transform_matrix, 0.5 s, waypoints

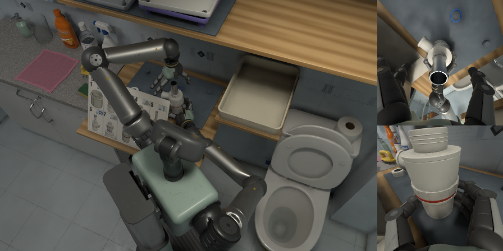R 332 446 47, 25 94 -22, 97 -26 2, 61, tips 0 -45 145, 23 37 146, 0 33 146, -23 33 146. L 329 453 193, 0 0 -100, 97 -24 0, 121, tips 0 70 146, 23 -103 129, 0 -69 147, -23 -102 129. Base. Camera -128 -430 1339, 28 48 -83, 83 -56 -4
right matrix: 0.040 0.967 0.253 0.332 0.213 -0.256 0.943 0.446 0.976 0.016 -0.216 0.047; gripper: 0.061; thumb: 0.000 -0.045 0.145; index: 0.023 0.037 0.146; middle: 0.000 0.033 0.146; ring: -0.023 0.033 0.146
left matrix: 0.237 0.971 -0.004 0.329 0.971 -0.237 0.000 0.453 -0.001 -0.004 -1.000 0.193; gripper: 0.121; thumb: 0.000 0.070 0.146; index: 0.023 -0.103 0.129; middle: 0.000 -0.069 0.147; ring: -0.023 -0.102 0.129
base: 0.000 0.000 0.000

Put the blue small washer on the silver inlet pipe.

right matrix: 0.038 0.967 0.254 0.332 0.213 -0.256 0.943 0.446 0.976 0.018 -0.215 0.047; gripper: 0.045; thumb: 0.000 -0.011 0.138; index: 0.023 0.019 0.142; middle: 0.000 0.019 0.143; ring: -0.023 0.019 0.143
left matrix: 0.239 0.971 -0.004 0.342 0.971 -0.239 -0.001 0.473 -0.002 -0.004 -1.000 0.215; gripper: 0.088; thumb: 0.000 0.056 0.145; index: 0.023 -0.102 0.129; middle: 0.000 -0.047 0.146
